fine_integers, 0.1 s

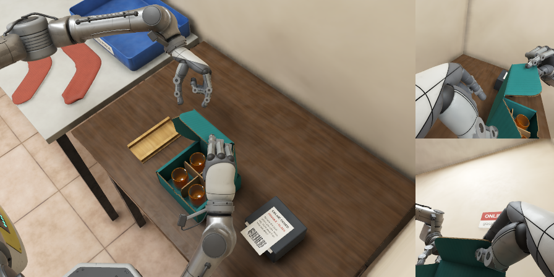R 581 -126 256, 62 77 -16, 24 0 97, 0, tips 17 42 133, 18 56 135, 7 49 67, -11 46 60. L 649 29 219, -59 -42 -69, -59 81 0, 32, tips 13 -17 134, 16 -84 135, 7 -47 80, -11 -43 71. Base. Camera 255 -545 1022, 34 46 -82, 73 -68 -7
58148,-12627,25628,9181,19708,17979,0,1730,4232,13295,1785,5633,13484,710,4856,6736,-1080,4639,6012,64906,2941,21949,7279,-22405,3060,3241,1308,-1699,13388,1602,-8425,13510,659,-4695,8015,-1067,-4301,7088,0,0,0

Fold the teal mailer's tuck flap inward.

58139,-12596,25747,9233,19651,18011,0,1772,5300,12872,2032,4130,12836,706,4839,6773,-1076,4558,6074,64919,2945,21940,7277,-22403,3060,3267,1278,-1714,13386,1625,-8489,13488,640,-4671,8031,-1069,-4300,7097,-12,-2,-1
